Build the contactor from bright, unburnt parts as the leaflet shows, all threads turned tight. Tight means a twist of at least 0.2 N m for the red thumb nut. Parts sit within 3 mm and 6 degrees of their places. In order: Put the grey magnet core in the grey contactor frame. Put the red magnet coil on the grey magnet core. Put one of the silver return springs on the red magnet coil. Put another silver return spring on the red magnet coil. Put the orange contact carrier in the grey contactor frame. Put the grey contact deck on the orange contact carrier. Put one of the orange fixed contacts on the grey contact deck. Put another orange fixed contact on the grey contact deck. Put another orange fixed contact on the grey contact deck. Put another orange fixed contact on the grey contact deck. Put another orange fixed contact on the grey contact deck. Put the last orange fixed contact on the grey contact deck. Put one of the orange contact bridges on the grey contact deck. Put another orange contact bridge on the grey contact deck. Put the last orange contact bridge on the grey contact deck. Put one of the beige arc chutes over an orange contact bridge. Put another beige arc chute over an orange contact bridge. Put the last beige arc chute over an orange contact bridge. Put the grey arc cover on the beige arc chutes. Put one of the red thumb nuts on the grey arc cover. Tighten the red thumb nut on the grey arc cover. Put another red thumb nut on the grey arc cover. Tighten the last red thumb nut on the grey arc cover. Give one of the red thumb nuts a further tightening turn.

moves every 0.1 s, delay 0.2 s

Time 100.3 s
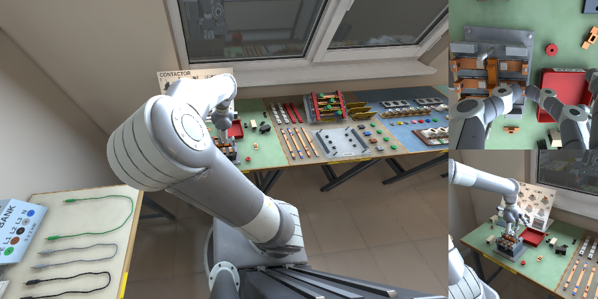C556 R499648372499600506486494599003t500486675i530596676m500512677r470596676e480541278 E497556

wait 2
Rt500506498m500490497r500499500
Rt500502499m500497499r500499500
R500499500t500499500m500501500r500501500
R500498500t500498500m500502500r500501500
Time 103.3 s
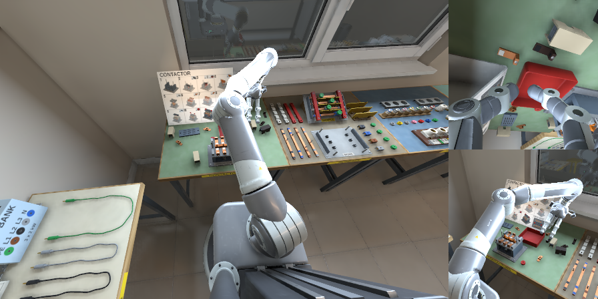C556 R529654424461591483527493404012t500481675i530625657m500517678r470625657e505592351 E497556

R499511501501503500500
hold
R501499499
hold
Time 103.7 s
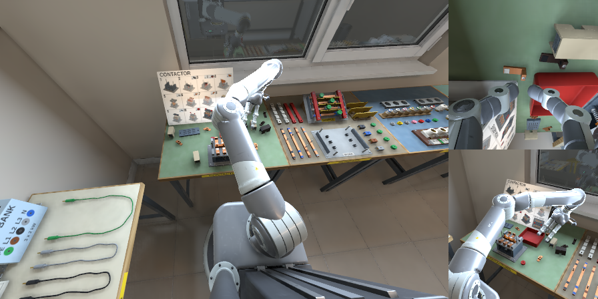C556 R529660425458590489512493401012t500481675i530625657m500517678r470625657e503596351 E497556

R500500500
R499503500
R499507499
R498509498500499501500
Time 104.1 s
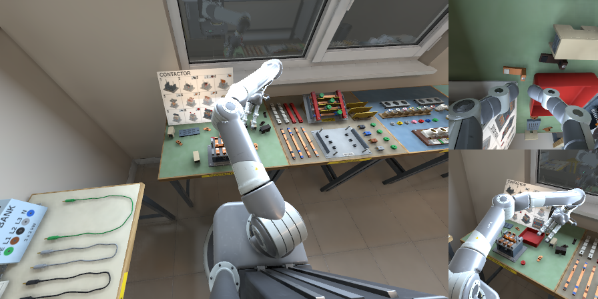C556 R529660425458590489513494401012t500481675i530625657m500517678r470625657e503596351 E497556

R498509498
R498509498500499500500
R497510499
R496510499
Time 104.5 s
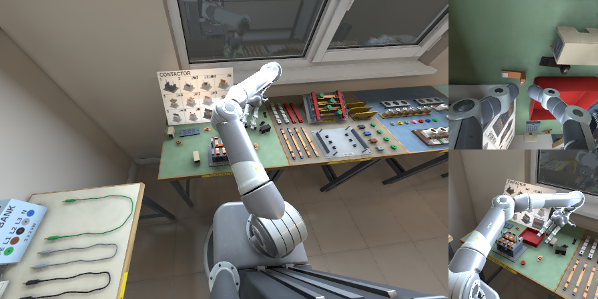C556 R529664424457590489514494401012t500481675i530625657m500517678r470625657e502598351 E497556

R497510499
R498506500
hold
Rt500499501
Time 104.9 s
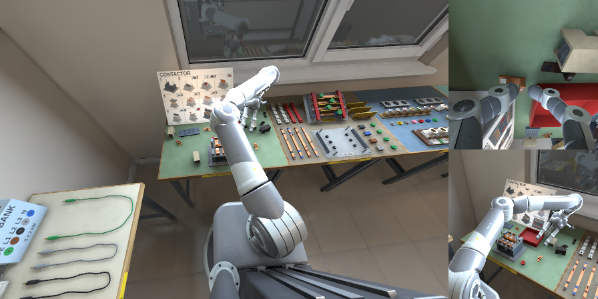C556 R527668424457590488514494401012t500482675i530625657m500517678r470625657e500601351 E497556

Rt500503501m500496500
Rm500495500
Rt500504500m500495500
R500501499t500505500m500495500
Rt500505500m500500499
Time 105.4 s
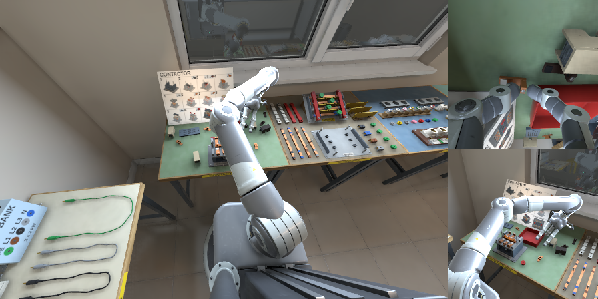C556 R527668424457590489514494401007t500484676i530625657m500514678r470625657e500601351 E497556

Rt500502499i500499501m500495498
Rt500505497i500495504m500489495r500497503
Rt500508496i500493506m500483493r500493506
Ri500492506r500491508
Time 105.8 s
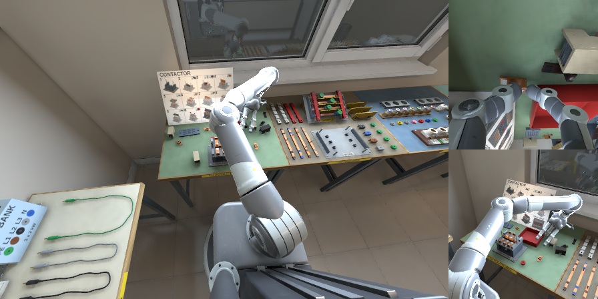C556 R527668424457590489514494401005t500486676i530624657m500514678r470625657e500601351 E497556

Rt500507497i500492506m500487495r500492506
Rt500508497i500492506m500486494r500492506
Ri500492505m500485494r500493505
Ri500492505
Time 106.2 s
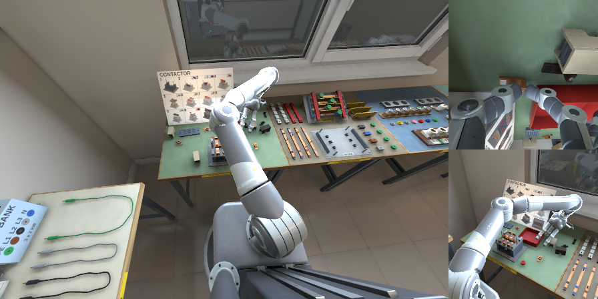C556 R527668424457590489514494401003t500486675i530615664m500512678r470613666e500601351 E497556

R500499500i500492505
R500494500i500492505r500501499
R500487500t500506498i500492504m500490496
R498475496t500504499i500492504m500494498r500503498
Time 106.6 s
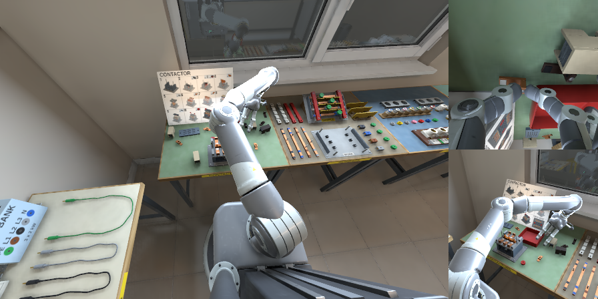C556 R527668424457590488514494401002t500486676i530606670m500511678r470606671e500600351 E497556

R496465489i500497502r500506496
R491463477t500505498i500501500m500493497r500507495e483470483
R487468468500498500500
R485477467500494500500t500506497i500499500m500492496r500504497
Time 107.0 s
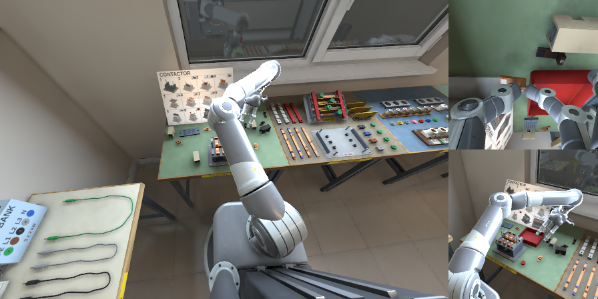C556 R526656421457590489514494401004t500485676i530598674m500512678r470606672e496589346 E497556

R487486470499487500500t500507497i500498501m500491496
R490493478498475500500t500508497i500497502m500489496r500503498
R492495485499464500500t500509496i500497502m500488495
R493496489499457500500m500486495
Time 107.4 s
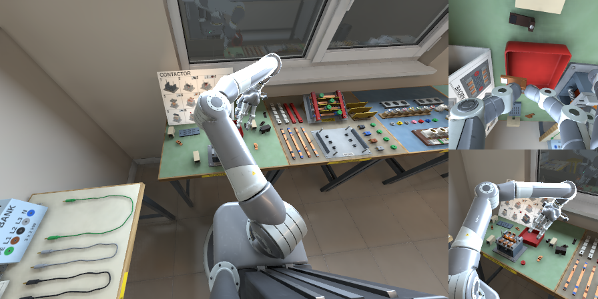C556 R520647407459590483528495404003t500485676i530598674m500512678r470605672e491577338 E497556

R493496489499454500500i500498501m500486494e512486498
R493497489500453500500t500509496r500503498e504489495
R492497488500454500500e497489491
R491496487500454500500e491488487
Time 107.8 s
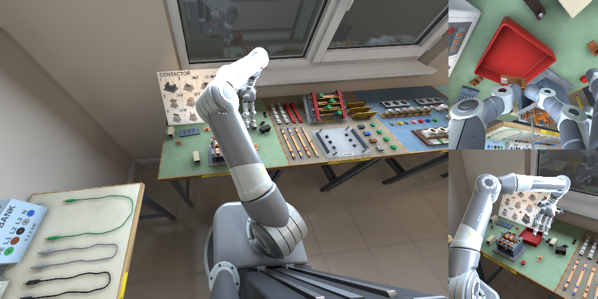C556 R517645401479590461581494442002t500486676i530596676m500511678r470605672e496569336 E497556

R492497487499454500500e486487482
R492497487499455500500
R492496486500455499500
R492496485500454499500
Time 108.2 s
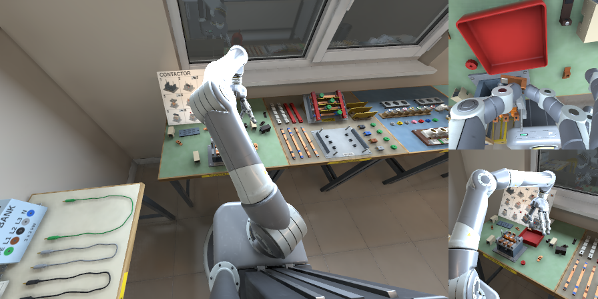C556 R515644395509589456599495510002t500486676i530596676m500511678r470605672e491563328 E497556

R492496485500454500500
R493497485500455500500
R494497484500455499500e498469452
R494497484500454499500e506468451
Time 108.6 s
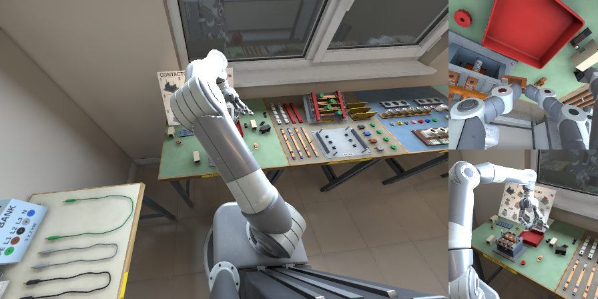C556 R512643389536589473568495573002t500486676i530596676m500511678r470605672e486551311 E497556

R494497484500455500500e517466452
R495497483500460500500
R494498480500466500500
R491502475500478500500
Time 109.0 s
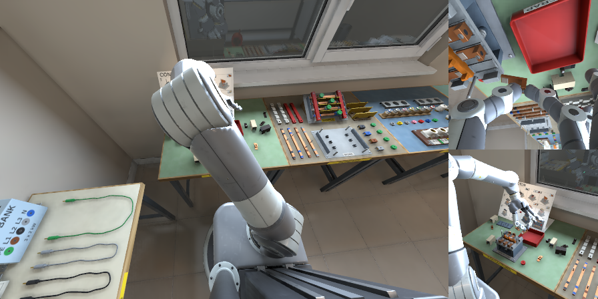C556 R509641383545589502505495600002t500486676i530596676m500511678r470605672e492537291 E497556

R489505471500490500500
R492512480t500507497i500499500m500490496
R497518492500500500500t500505498m500492497
R500513499t500506498i500501499m500491496r500503498
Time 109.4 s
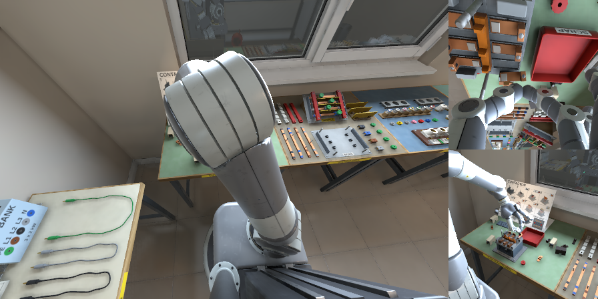C556 R505643373542589516476494597000t500488674i530595676m500507676r470605672e500530281 E497556

Rt500502502i500530480m500499502r500520485
R501500500500500500500t500502501
Rt500503501
Rt500504498i500508494m500497499r500507494
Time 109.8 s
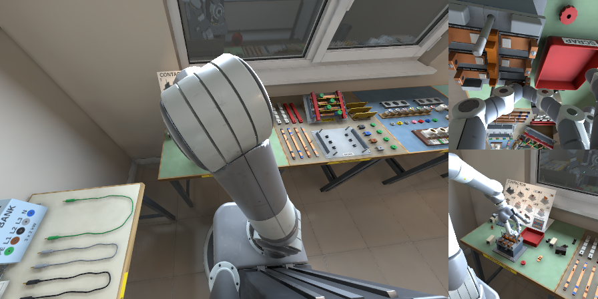C556 R505646372542589516476494597000t500488676i530609668m500507677r470613667e499531281 E497556

Rt500509496i500498502m500491496r500499500
Rt500512495i500493506m500486494r500494505
Rt500507497i500492506m500493497r500492506
Rt500503498i500492506m500498499r500492506
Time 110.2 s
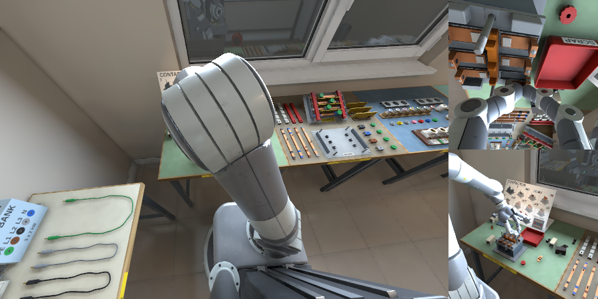C556 R505646372543589516476494597000t500488676i530622659m500507677r470621660e499531281 E497556

R500501501500501499500t500502498i500494504
R500501502501503497500t500499499i500500501m500502500r500501500
R499500504502505495500t500493500i500507495m500509501r500508494
R499500504503507492500t500490500i500510492m500512501r500511491
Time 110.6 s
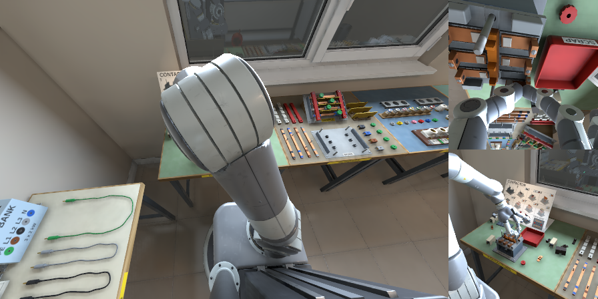C556 R504646372544588516477494597000t500488676i530613665m500507677r470613666e497532281 E497556

R499500504503508490500t500492500m500511501
R498499504503508491500i500505496
R499499503502506494500m500502500
R500499502501503497500i500505496r500501499
